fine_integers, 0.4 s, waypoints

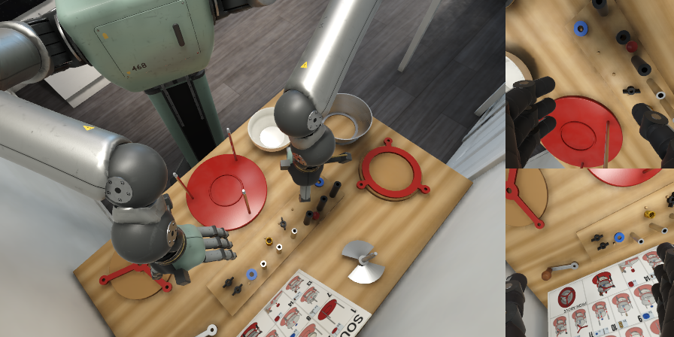R 604 -78 284, 0 1 -100, 0 100 1, 126, tips 0 -75 145, 23 74 147, 0 74 147, -23 74 147. L 497 216 195, -16 6 -99, 93 -33 -17, 78, tips 0 53 145, 23 -43 147, 0 -43 147, -23 -43 147. Base. Camera 745 38 873, -42 10 -90, 37 92 -7
60398,-7781,28386,2,-31403,-79,12610,0,-7531,14509,2303,7363,14674,0,7363,14674,-2303,7363,14674,49697,21602,19499,-24481,-17266,1393,7827,0,5329,14541,2303,-4268,14685,0,-4267,14685,-2303,-4267,14685,0,0,0

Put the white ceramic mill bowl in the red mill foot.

60425,-7712,28364,-2,-31400,22,12610,0,-7528,14510,2303,7360,14675,0,7360,14675,-2303,7360,14675,46587,21603,17679,-23994,-16902,2061,4861,0,3870,14523,2303,-2738,14687,0,-2737,14687,-2303,-2737,14687,-18,-35,0
